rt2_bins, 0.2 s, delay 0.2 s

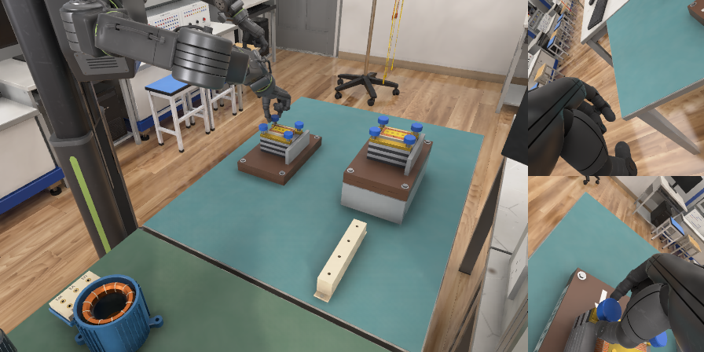R 475 -82 111, 0 0 -100, 77 64 0, 16, tips 14 20 104, 13 59 106, 6 37 59, -8 34 54, -18 34 49. L 453 289 181, 0 0 -100, -93 38 0, 16, tips 14 -20 90, 14 -59 92, 5 -36 62, -8 -34 55, -18 -33 50. Base. Camera 354 -1074 617, 7 81 -58, 99 -11 -3

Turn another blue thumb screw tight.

0 128 128 128 128 128 128 252 130 133 128 127 123 127 128 128 128 128 128 128 128 128 128 128 128 128 128 128 128 206 128 128 128 128 128 128 128 128 128 128 128 128 128 128 128 128 128 128
